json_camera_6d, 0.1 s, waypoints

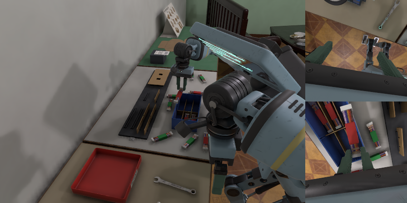R 156 -75 1246, 3 86 52, -92 -18 35, 22. L 152 161 559, 4 83 55, 15 -55 82, 110. Base. Camera 781, -4 -83 -55
{"right": {"position": [0.156, -0.075, 1.246], "rotation": [-0.395, 0.483, -0.781, -0.918, -0.182, 0.352], "gripper": 0.022}, "left": {"position": [0.152, 0.161, 0.559], "rotation": [-0.987, -0.051, 0.151, 0.154, -0.553, 0.819], "gripper": 0.110}, "base": [0.000, 0.000, 0.000]}

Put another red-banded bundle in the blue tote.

{"right": {"position": [0.142, -0.049, 1.198], "rotation": [-0.352, 0.523, -0.776, -0.935, -0.160, 0.317], "gripper": 0.020}, "left": {"position": [0.152, 0.161, 0.559], "rotation": [-0.987, -0.052, 0.151, 0.154, -0.554, 0.818], "gripper": 0.110}, "base": [0.000, 0.000, -0.001]}
